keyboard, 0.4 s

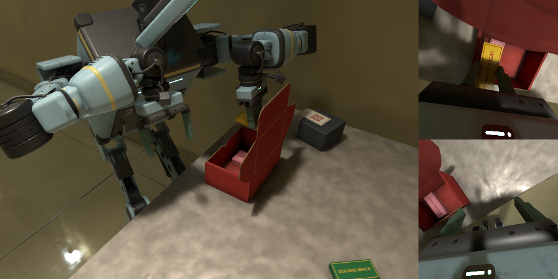R -98 532 682, 21 94 -28, -80 0 -59, 110. L 144 576 847, 17 97 -18, -51 -7 -86, 39. Base. Camera 727, 0 61 79, 100 0 0

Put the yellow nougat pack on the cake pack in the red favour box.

L> d1 f67 s32 i3 e2 l2 x11
